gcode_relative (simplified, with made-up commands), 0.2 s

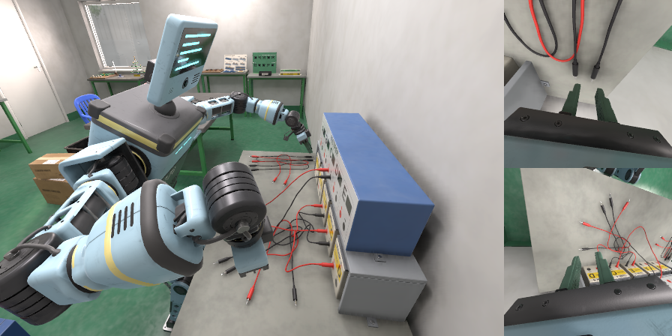R 475 -429 1066, 3 34 -94, -38 88 30, 28. L 675 495 857, 52 -2 -85, 1 100 -2, 28. Base. Camera 529 -728 1444, -13 85 -51, 99 14 -3

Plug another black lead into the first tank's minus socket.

T2 G91 G1 X-2.0 Y3.5 Z-11.9 A0.0 B0.0 C0.5 S28.5
